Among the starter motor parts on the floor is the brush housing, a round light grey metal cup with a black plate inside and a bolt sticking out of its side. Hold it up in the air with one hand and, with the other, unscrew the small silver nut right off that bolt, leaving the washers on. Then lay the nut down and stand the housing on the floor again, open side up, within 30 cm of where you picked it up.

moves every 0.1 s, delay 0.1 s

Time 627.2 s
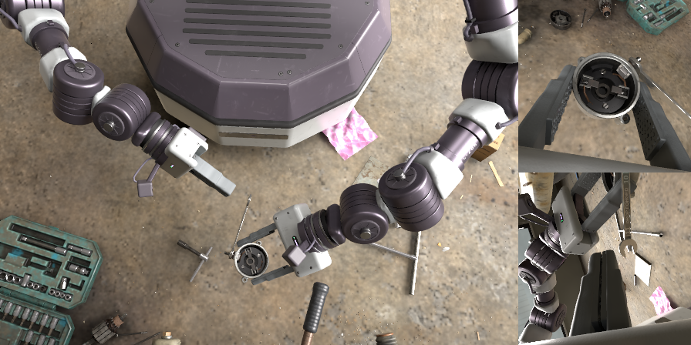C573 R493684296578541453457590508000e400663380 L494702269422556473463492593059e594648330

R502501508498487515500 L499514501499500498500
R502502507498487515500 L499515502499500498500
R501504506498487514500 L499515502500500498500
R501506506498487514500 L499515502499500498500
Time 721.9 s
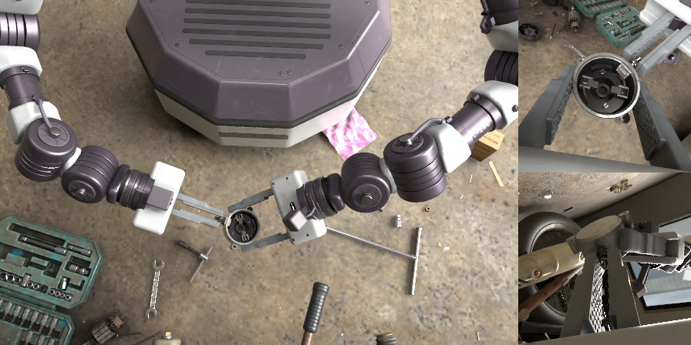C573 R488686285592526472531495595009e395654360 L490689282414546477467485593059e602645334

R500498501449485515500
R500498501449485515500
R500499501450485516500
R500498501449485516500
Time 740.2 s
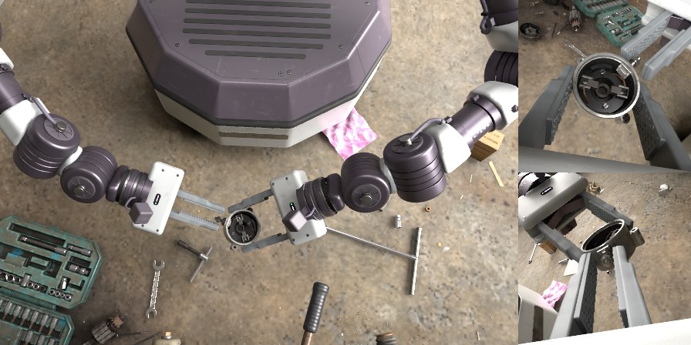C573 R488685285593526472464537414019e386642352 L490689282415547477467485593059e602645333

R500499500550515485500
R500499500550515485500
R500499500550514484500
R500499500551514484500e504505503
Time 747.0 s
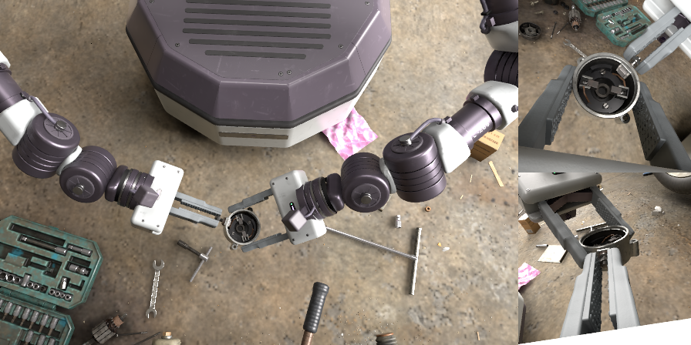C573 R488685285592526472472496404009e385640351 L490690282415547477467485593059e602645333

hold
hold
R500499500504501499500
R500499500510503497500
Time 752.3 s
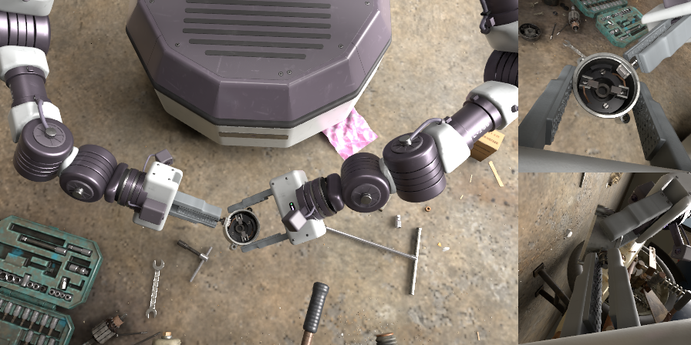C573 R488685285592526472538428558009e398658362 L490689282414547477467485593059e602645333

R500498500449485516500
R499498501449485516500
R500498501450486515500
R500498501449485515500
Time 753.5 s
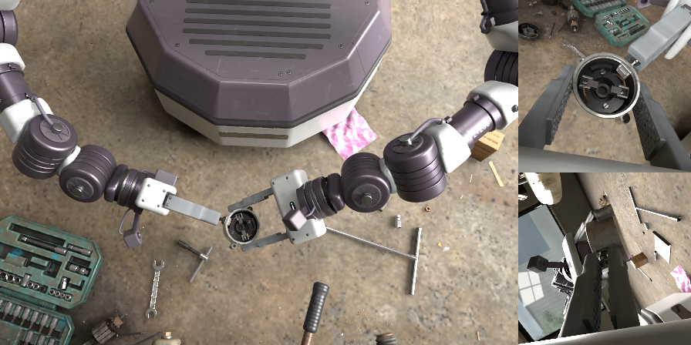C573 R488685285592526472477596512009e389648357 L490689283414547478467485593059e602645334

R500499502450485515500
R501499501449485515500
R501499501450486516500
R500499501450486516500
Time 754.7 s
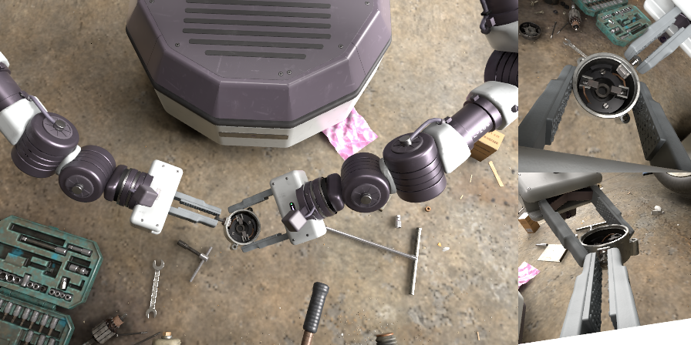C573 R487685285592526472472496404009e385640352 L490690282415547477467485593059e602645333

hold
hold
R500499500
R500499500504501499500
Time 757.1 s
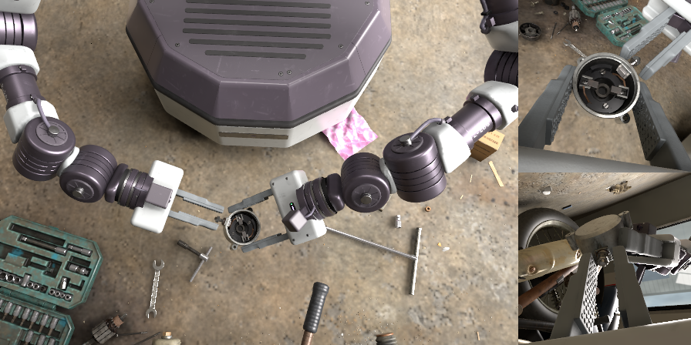C573 R488685285592526472533482593019e394654360 L490689282415547477467485593059e602645333

R500499501550514484500
R500499500551514484500
R500500500551514484500
R500499500551515484500
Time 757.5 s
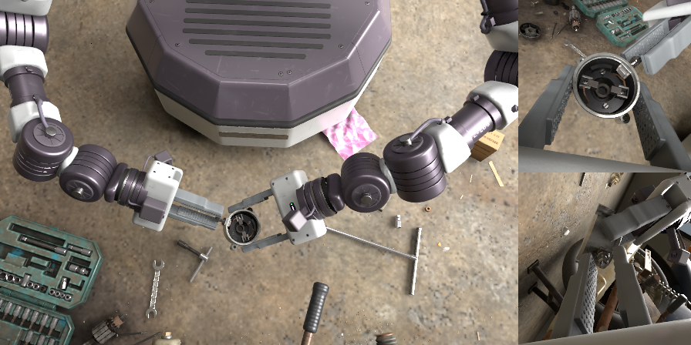C573 R488685285592526472537420548019e398657362 L490689282415547477467485593059e602645333

R500499500551514485500
R501499500550514485500
R500499500550514485500
R500500501539511488500
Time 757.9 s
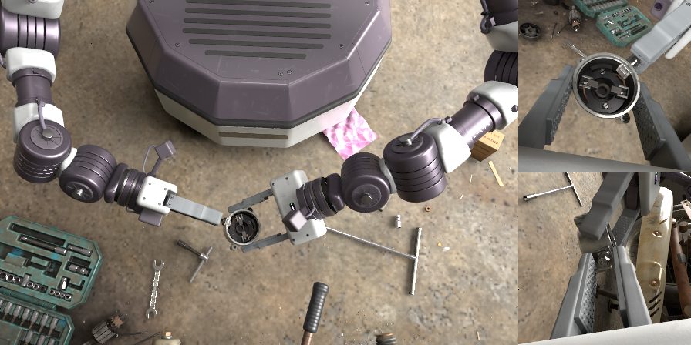C573 R488685285592526472519405475019e402661363 L490689282415547477467485593059e602645333

R500499500521506493500
hold
hold
hold
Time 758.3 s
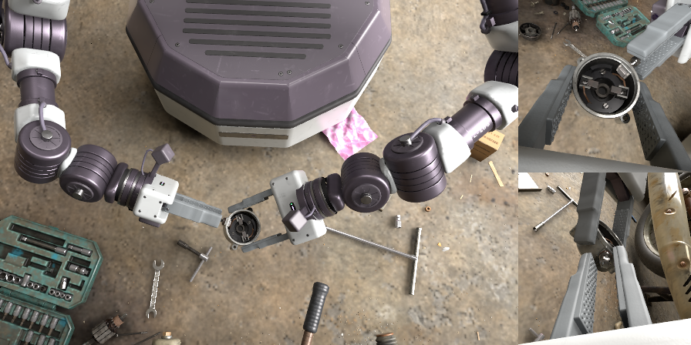C573 R488685285592526472508414449019e405662364 L490689282415547477467485593059e602645333

R500499500500500500481
hold
hold
hold
hold
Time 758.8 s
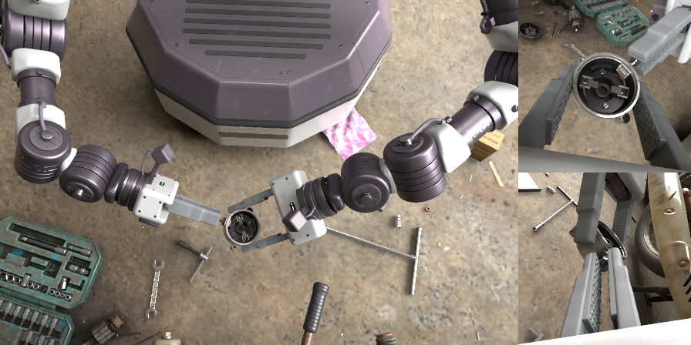C573 R488685285592526472508415449010e405662363 L490689282415547477467485593059e602645333

hold
R499500500496499502500
R499499501489497504500
R499499501477494507500
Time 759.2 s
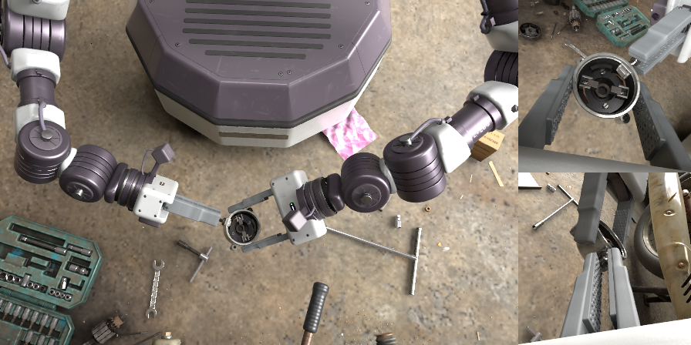C573 R488685285592526472510413452009e404662363 L490690282415547477466485593059e602645333

R500499500463490511500
R500499500453487514500
R500499500450486515500
R500499500449485516500
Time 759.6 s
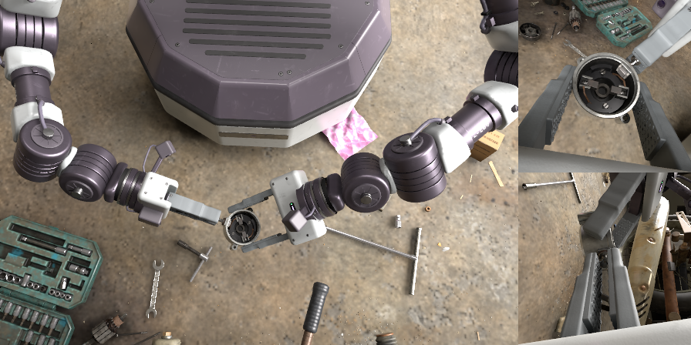C573 R488685285592526472529404506009e401660363 L490689282415547477467485593059e602645333

R499499500449486516500
R500499501449486516500
R500499500449486516500
R500498500450486515500
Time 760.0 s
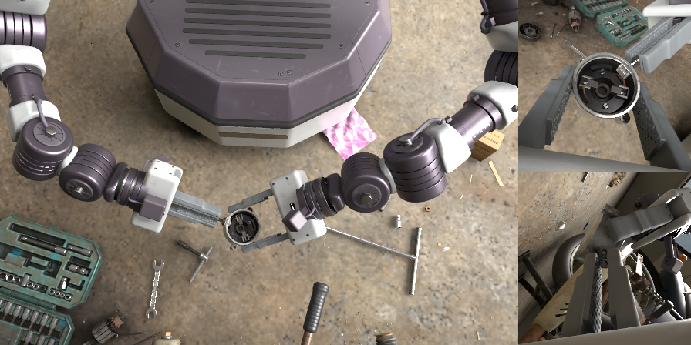C573 R487685285592526472539443573009e397657362 L490689282414547477467485593059e602645334

R500498500450486515500
R500498501449485516500
R500499501449485516500
R501499501449485515500
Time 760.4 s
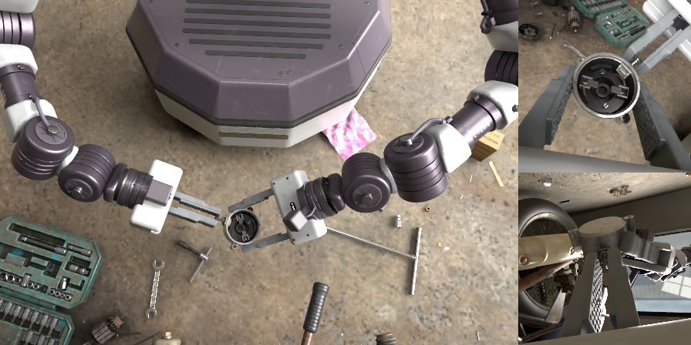C573 R487685285592526472525514596009e394653360 L490689282414546477467484593059e602645334

R501499501449485515500
R501498501450486515500
R501498501450486515500
R500499501450486515500
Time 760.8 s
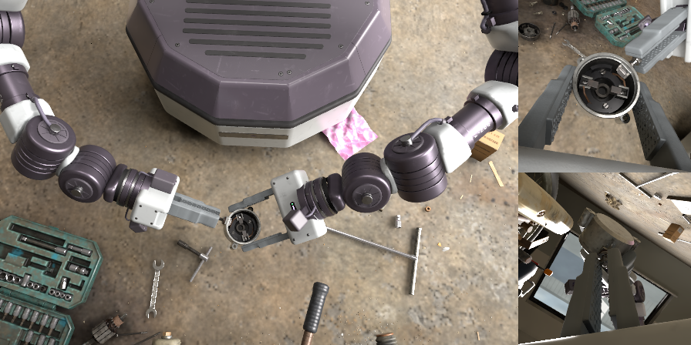C573 R487685285592526472498577563009e391650358 L490689283414546478467484593059e602645334

R500499502450485515500
R501499502450485515500
R501499502449485516500
R501499501449486516500
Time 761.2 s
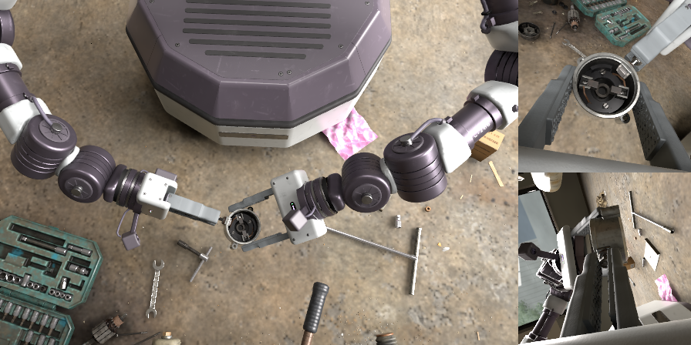C573 R487685285593526472472596494009e388647356 L490690283414547478467485593059e602645334

R500499501449486516500
R500500501449486515500
R500500501449485515500
R500500501450485516500
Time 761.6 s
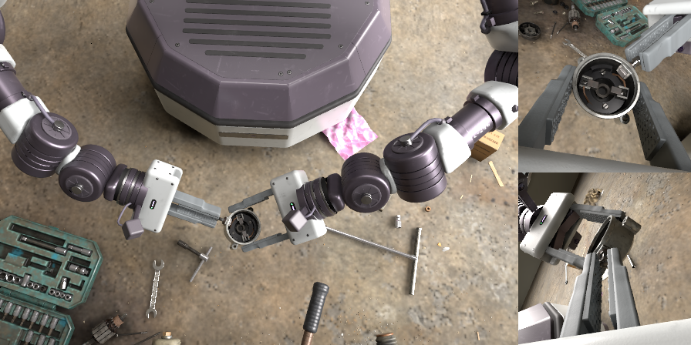C573 R487685285592525472462558428009e386643354 L490690282415547477467485593059e602645333

R500500501449486516500
R500499500460489512500
R500499500479494507500
hold
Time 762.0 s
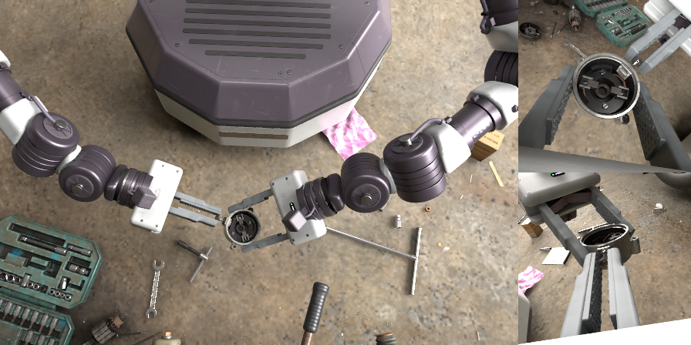C573 R487685285593526472472498404009e385641352 L490689282415547477467485593059e602645333

R500500501
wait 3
R499499500
R498499501
R497498501
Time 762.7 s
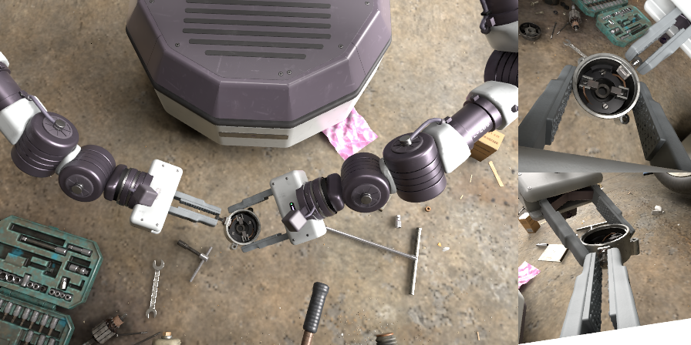C573 R487685286592526472472496404009e385640352 L490690282415547477467485593059e602645333

R497498501
R497498501
R497499502
R496499502
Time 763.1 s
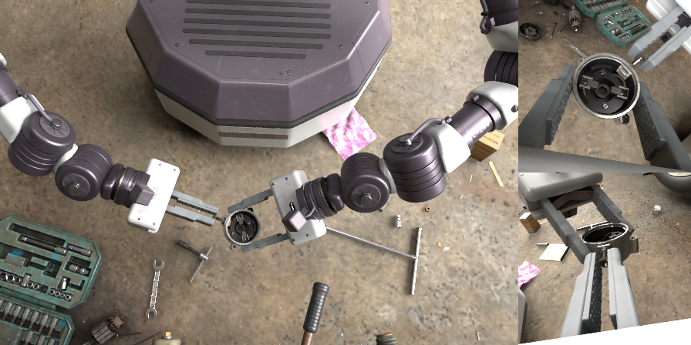C573 R486685286592526472472496404009e384640352 L490689282415547477467485593059e602645333

R496498501
hold
R499499500
hold
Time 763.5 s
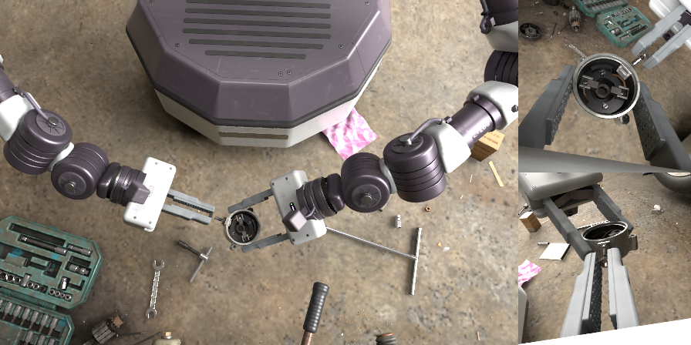C573 R485684286592526472472496404009e383639353 L490689282415547477467485593059e602645333

hold
R488498504501501501500
R477499507502502503500
R473508507504504506500
R477519505506506509500
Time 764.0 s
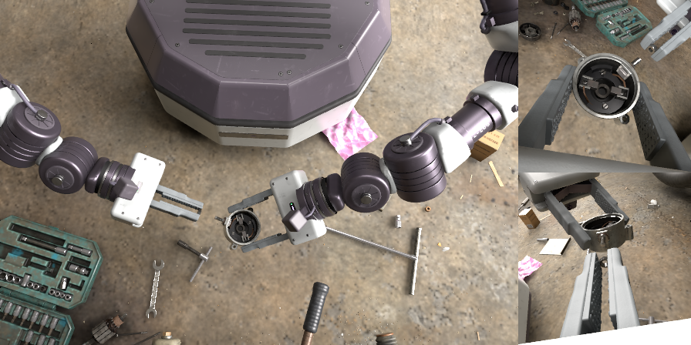C573 R479684288591529471470497405009e380636356 L490689282415547477467485593059e602645333

R478526503508508512500
R478527503509509513500
R478527504509509513500
R477528504509509514500
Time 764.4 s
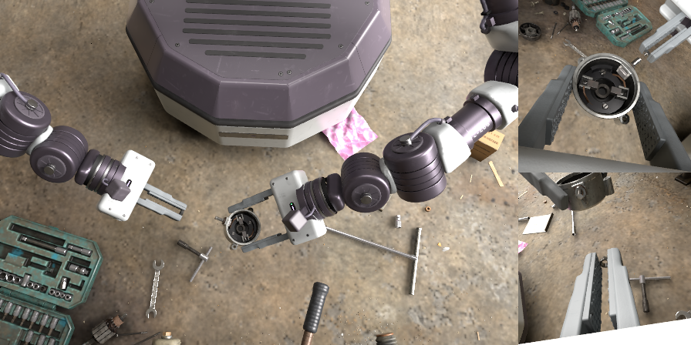C573 R469695289581547465460502409009e377633359 L490689282415547477467485593059e602645334

R477527504509509514500
R478526504509509513500
R478527505509509513500
R477527505509509514500
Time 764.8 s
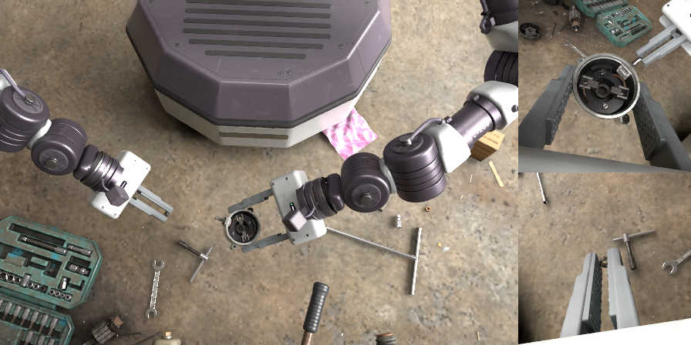C573 R460707291566566463447505415009e375632360 L490689282415547477467485593059e602645333

R477526504509509514500
R476526505509509514500
R476526506509509513500
R477526506509509513500
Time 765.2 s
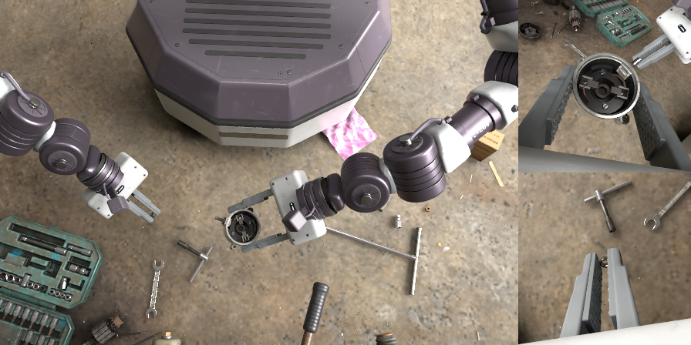C573 R450718293547582466436504423009e377633358 L490689282415547477467485593059e602645333

R478526505509509513500
R480527505508508512500
R485528504505505509500
R492528502503503505500
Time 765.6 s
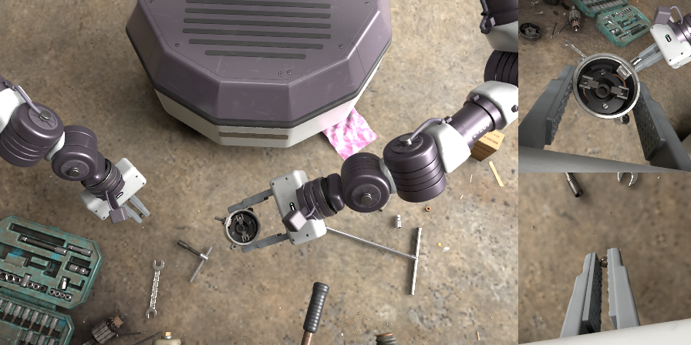C573 R441729295528592471427501432009e380635355 L490689282415547477467485593059e602645333

R497522501
R498515500
R500508501
hold
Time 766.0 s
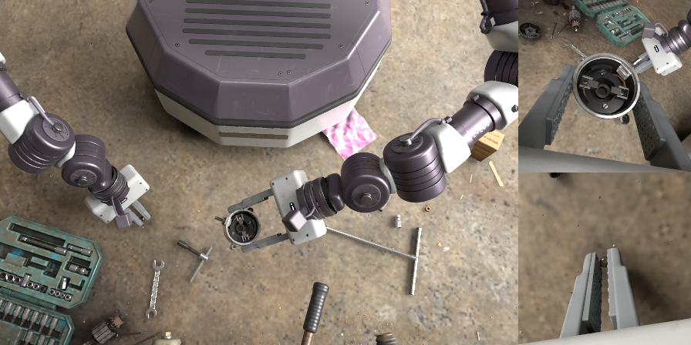C573 R440738295525593473426500433009e383640354 L490689282415547477467485593059e602645333

hold
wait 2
R500500500
R500501500
R500502500
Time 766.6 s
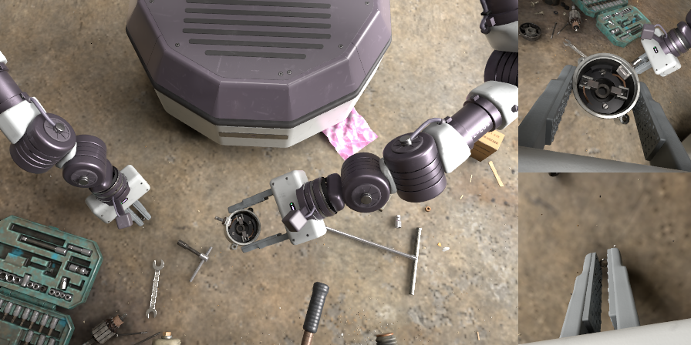C573 R440739295525593472426500433009e384640354 L490689282415547477467485593059e602645334

R500502500
R500502500
R500502500
R500499500
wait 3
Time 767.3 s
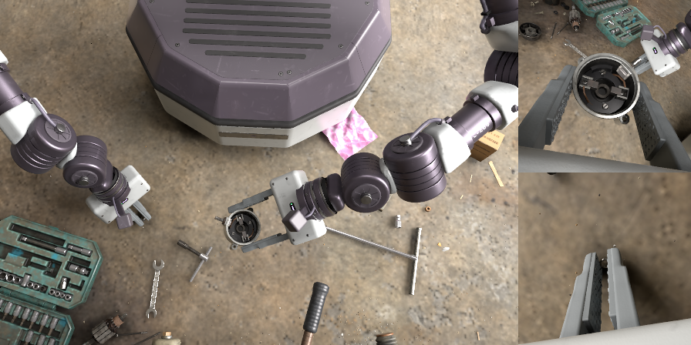C573 R440739295525593473426500433009e384640354 L490689282415547477467485593059e602645334

hold
hold
R500499500500500500515
hold
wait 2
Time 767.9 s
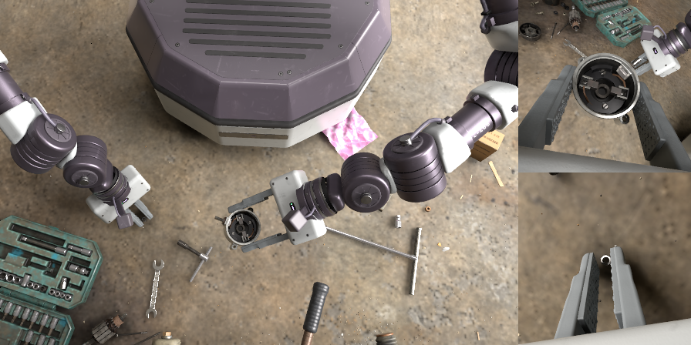C573 R440739296526593473426501433018e384640354 L490689282415547477467485593059e602645333

hold
hold
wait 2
R499496499 L498505494500500499500
R499490499 L495512488499499497500
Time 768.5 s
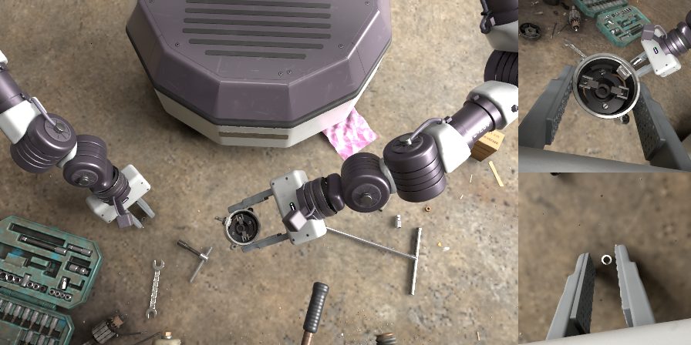C573 R440739296526593473426501433023e384640354 L490689282415547477467485593059e602645334

R499483499 L493519482498499496500
R499479500499500500500 L492523479498499495500
R497476501498500499500 L490528474498498494500
R493475501497500497500 L488530472498498492500
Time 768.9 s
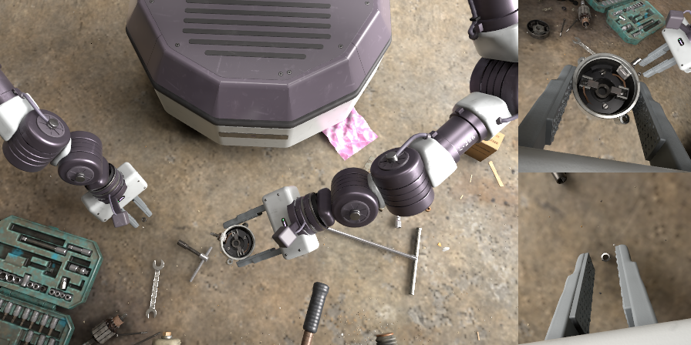C573 R440733295525593472426500433024e381637354 L487697275417551476465488593059e595647330

R488475502494500494500 L488532471498498492500
R484477503492500493500 L488532469498498492500
R482480504492500493500 L489533469498498492500
R483481502492500493500 L489532470498498493500
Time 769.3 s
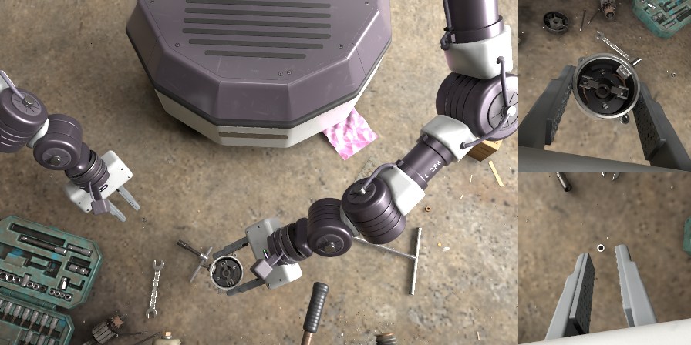C573 R435723296531588465426500433024e374630361 L482711263424559472462494592059e581648322

R485483503493500493500 L491533476498498494500
R487485503494500494500 L494532483498498495500
R490487502494500495500 L498529491
R492490501495500496500 L499523497
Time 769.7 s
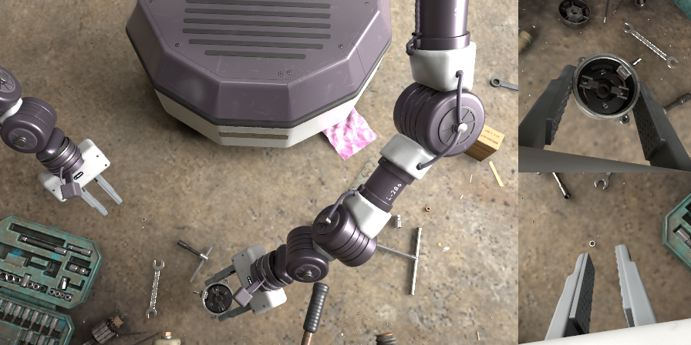C573 R429716297539581457426500433024e368623370 L478725253430564469460500592059e564649317

R493492502497500497500 L500518500
R495494501498500498500 L500512500
R498496501 L501506500
hold
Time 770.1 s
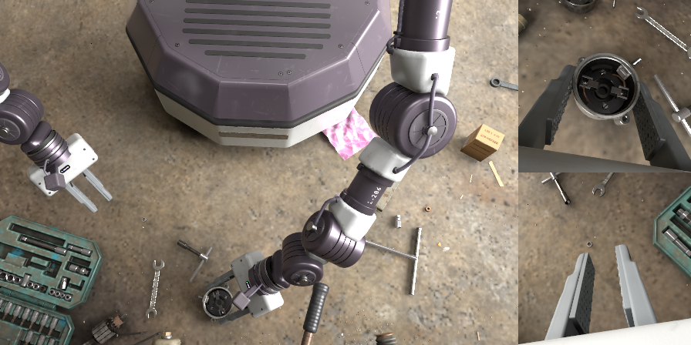C573 R426713298543577453426500433024e366620373 L478733252430565469459500591059e557650317

R500499500499500500500
hold
hold
hold
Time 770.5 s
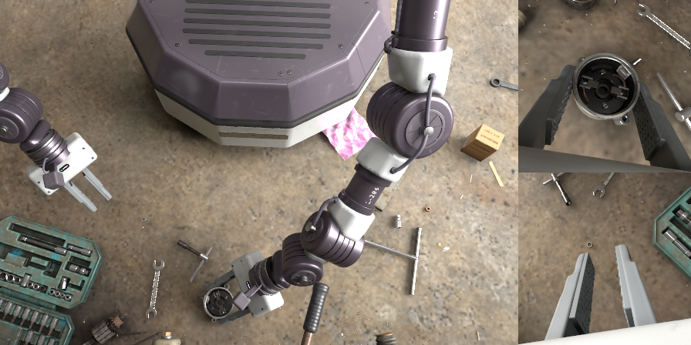C573 R426713298543577452426500433024e366620374 L478734252430565469459501591059e556650317

L500499500500500500521
hold
hold
R500499500
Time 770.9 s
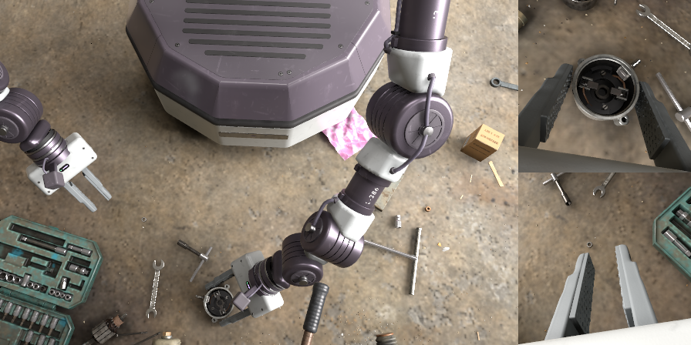C573 R426713298543577452426500433024e366620374 L478733252431565469459500591070e556650317

hold
hold
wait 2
L505489503
L511478506
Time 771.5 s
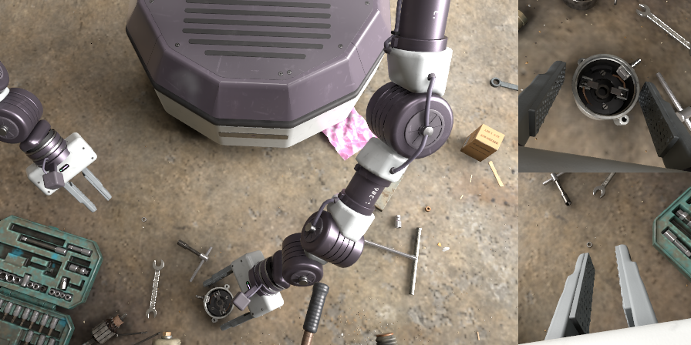C573 R426713298543577452426500433024e366620374 L478733252431565469459500591080e556650317

L518471511
L522470516
L527471521
L528474524
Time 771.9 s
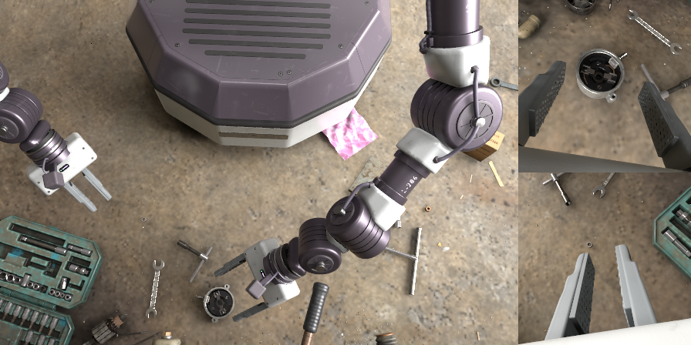C573 R426713298543577452426500433024e366620374 L486722257431565468459501591080e573649320

L525478524
L522481521
L517485516
L513489512
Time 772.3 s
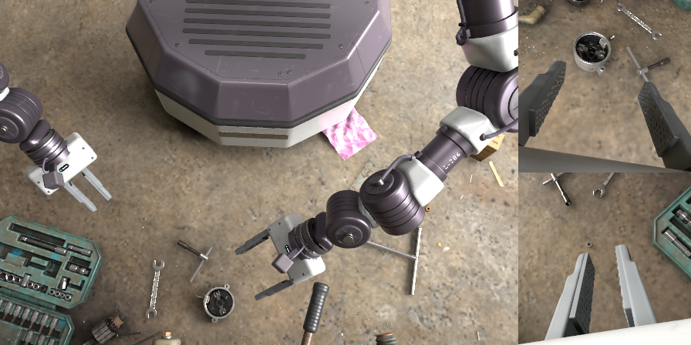C573 R426713298543577452426500433024e366620374 L496713266431565468459501591080e591646326

L507494507
hold
hold
hold
